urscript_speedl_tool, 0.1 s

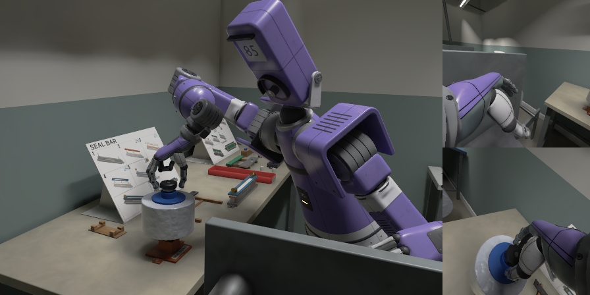R -140 322 950, 0 100 1, -100 0 -2, 55, tips 15 12 124, 24 82 125, 6 82 125, -10 40 66. L 259 320 542, -57 72 41, 75 24 62, 81, tips 15 1 124, 24 -95 126, 6 -95 125, -10 -40 66. Base. Camera 533, 1 22 98, 100 -2 0

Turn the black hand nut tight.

speedl(in_tool([-0.002, -0.007, 0.000, 0.00, -0.05, -2.02]), a=5) # right
rq_move(109) # right
set_thumb([0.000, 0.000, 0.000]) # right
set_index([0.000, 0.000, 0.000]) # right
set_middle([0.000, 0.000, 0.000]) # right
set_ring([0.000, 0.000, 0.000]) # right
speedl(in_tool([0.000, 0.000, 0.000, 0.00, 0.00, 0.00]), a=5) # left
rq_move(41) # left
set_thumb([0.000, 0.000, 0.000]) # left
set_index([0.000, 0.000, 0.000]) # left
set_middle([0.000, 0.000, 0.000]) # left
set_ring([0.000, 0.000, 0.000]) # left
set_base([0.000, 0.000, 0.00])
